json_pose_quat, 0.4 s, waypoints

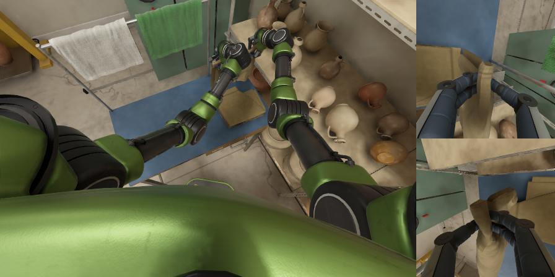R 865 -101 1093, 37 26 -89, -71 -54 -45, 4, tips 0 -11 143, 12 10 144, -12 10 144. L 756 62 1093, 37 26 -89, 73 51 45, 4, tips 0 11 142, 12 -9 144, -12 -11 145. Base. Camera 92 8 1720, 35 6 -94, 16 -99 0
{"right": {"position": [0.865, -0.101, 1.093], "rotation": [0.206, -0.871, 0.432, -0.110], "gripper": 0.004, "thumb": [0.000, -0.011, 0.143], "index": [0.012, 0.010, 0.144], "middle": [-0.012, 0.010, 0.144]}, "left": {"position": [0.756, 0.062, 1.093], "rotation": [0.108, 0.449, 0.863, 0.207], "gripper": 0.004, "thumb": [0.000, 0.011, 0.142], "index": [0.012, -0.009, 0.144], "middle": [-0.012, -0.011, 0.145]}, "base": [0.000, 0.000, 0.000]}

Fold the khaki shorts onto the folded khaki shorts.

{"right": {"position": [0.864, -0.099, 1.094], "rotation": [0.207, -0.871, 0.432, -0.110], "gripper": 0.000, "thumb": [0.000, 0.008, 0.133], "index": [0.012, -0.004, 0.138], "middle": [-0.012, -0.004, 0.138]}, "left": {"position": [0.755, 0.064, 1.093], "rotation": [0.108, 0.448, 0.863, 0.207], "gripper": 0.000, "thumb": [0.000, -0.006, 0.134], "index": [0.012, 0.004, 0.138], "middle": [-0.012, 0.004, 0.138]}}
